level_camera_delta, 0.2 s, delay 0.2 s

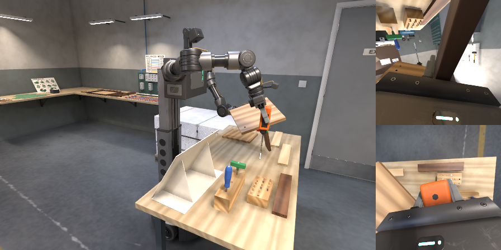R 366 258 920, 41 90 -13, -31 0 -95, 42. L 493 396 1221, 9 27 -96, 94 -35 -1, 17. Base. Camera 636, 0 30 95, 100 -1 0

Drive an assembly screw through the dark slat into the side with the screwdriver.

R499498501500500500490 L512483502474493528484 B500500500
